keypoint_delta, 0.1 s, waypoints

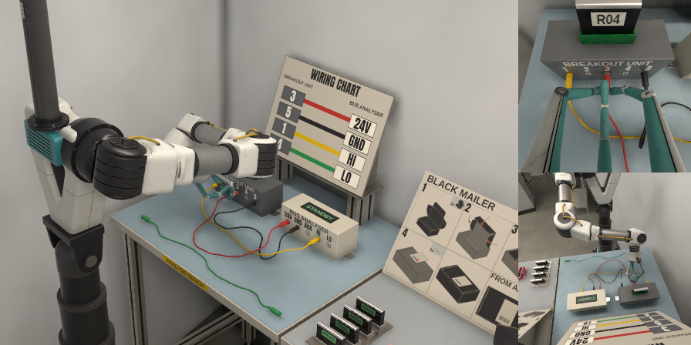R -84 1229 2019, 46 79 41, 29 30 -91, 13, tips 0 -3 196, 4 12 197, 20 -11 176. Camera 2122, 1 49 87, 100 -1 0

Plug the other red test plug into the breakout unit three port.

R509500506506502489499494512t500504499i498489498m500500501
